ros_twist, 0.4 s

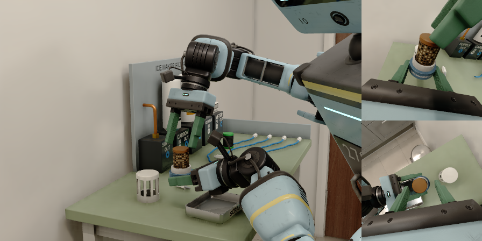R 480 -191 166, 30 25 -92, 64 -76 0, 62. L 480 -179 78, 67 -69 -28, -71 -70 1, 57. Base. Camera 624 784 412, -14 -97 -20, -99 15 -1

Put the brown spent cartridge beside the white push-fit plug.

right_twist: {linear: {x: 0.011, y: 0.020, z: -0.070}, angular: {x: 0.00, y: -0.01, z: 0.00}}
right_gripper: {position: 0.059}
left_twist: {linear: {x: 0.000, y: 0.000, z: 0.000}, angular: {x: 0.00, y: 0.00, z: 0.00}}
left_gripper: {position: 0.047}
cmd_vel: {linear: {x: 0.000, y: 0.000}, angular: {z: 0.000}}
